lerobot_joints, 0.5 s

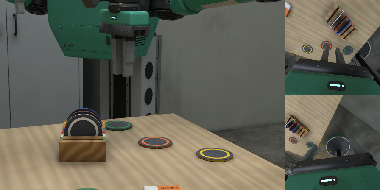R joints 109 12 -87 84 -73 98 -106, 577 27 282, 0 0 -100, 0 -100 0, 110. L joints 105 61 -100 101 98 -92 15, 583 362 167, -1 0 -100, -42 -91 1, 23. Torso joints 548. Camera 1437 835 322, -87 -44 -21, -45 89 2
{"right_j1.pos": 108.8, "right_j2.pos": 11.8, "right_j3.pos": -87.3, "right_j4.pos": 84.0, "right_j5.pos": -72.8, "right_j6.pos": 98.3, "right_j7.pos": -106.1, "right_grip.pos": 100, "left_j1.pos": 105.5, "left_j2.pos": 60.9, "left_j3.pos": -99.9, "left_j4.pos": 101.1, "left_j5.pos": 98.3, "left_j6.pos": -91.7, "left_j7.pos": 14.9, "left_grip.pos": 21, "t1.pos": 548.0}

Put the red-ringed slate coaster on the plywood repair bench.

{"right_j1.pos": 108.8, "right_j2.pos": 11.8, "right_j3.pos": -87.3, "right_j4.pos": 84.0, "right_j5.pos": -72.8, "right_j6.pos": 98.3, "right_j7.pos": -106.0, "right_grip.pos": 100, "left_j1.pos": 100.8, "left_j2.pos": 51.8, "left_j3.pos": -98.8, "left_j4.pos": 93.3, "left_j5.pos": 96.7, "left_j6.pos": -88.6, "left_j7.pos": -5.1, "left_grip.pos": 13, "t1.pos": 548.0}
